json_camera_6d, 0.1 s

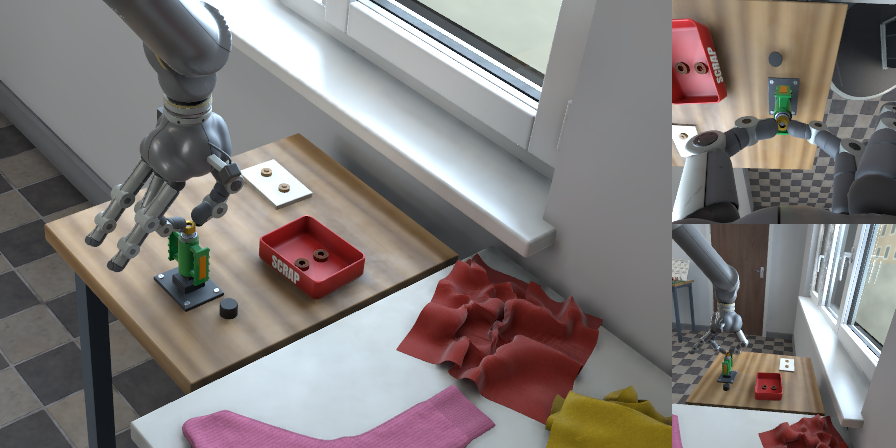R -199 2 1453, -8 79 61, -79 32 -53, 10, tips 0 -20 158, 30 122 159, 0 14 160, -30 121 160. Base. Camera 1007, 8 -79 -60
{"arm": {"position": [-0.199, 0.002, 1.453], "rotation": [0.613, 0.519, -0.595, -0.786, 0.323, -0.528], "gripper": 0.010, "thumb": [0.000, -0.020, 0.158], "index": [0.030, 0.122, 0.159], "middle": [0.000, 0.014, 0.160], "ring": [-0.030, 0.121, 0.160]}, "base": [0.000, 0.000, 0.000]}

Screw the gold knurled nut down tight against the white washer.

{"arm": {"position": [-0.199, 0.001, 1.453], "rotation": [0.582, 0.531, -0.616, -0.809, 0.302, -0.504], "gripper": 0.000, "thumb": [0.000, -0.010, 0.153], "index": [0.030, 0.115, 0.165], "middle": [0.000, 0.000, 0.152], "ring": [-0.030, 0.114, 0.166]}, "base": [0.000, 0.000, -0.001]}
